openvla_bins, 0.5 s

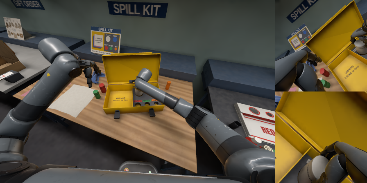R 13 -43 767, 1 67 74, -15 -73 66, 58, tips 17 7 124, 27 82 125, 6 81 125, -14 43 56. L -245 -76 518, 0 67 74, -5 74 -67, 96, tips 17 13 122, 29 -106 123, 6 -107 125, -13 -40 67. Base. Head 3 48. Camera 669, 0 -67 -74

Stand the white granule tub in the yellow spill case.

128 130 131 128 128 128 114 128 128 128 128 128 128 128 128 128 128 128 128 128 128 128 128 128 128 255 128 128 128 128 128 128 128 128 128 128 128 128 128 128 128 128 128
